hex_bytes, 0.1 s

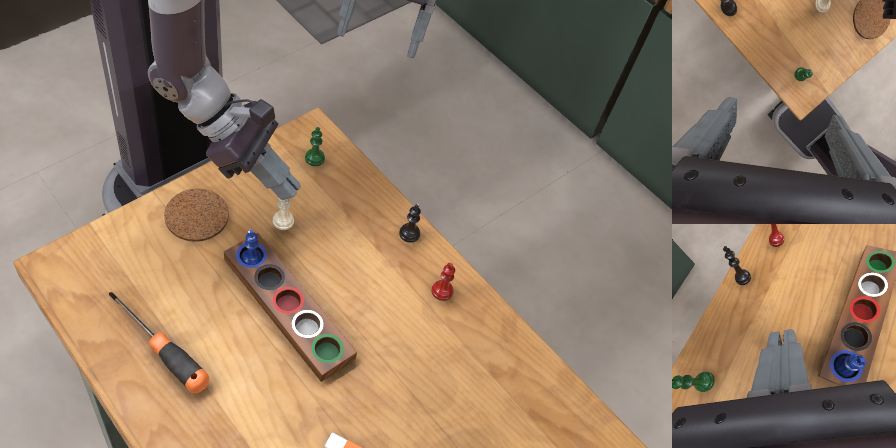R 1 980 762, 65 71 -27, -37 -1 -93, 3. L 124 860 952, -17 95 -26, -97 -11 23, 94. Camera 1084, 6 81 58, 100 -7 0

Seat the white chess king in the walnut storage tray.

89D8B781580F8017F1FFF800800800800800800000
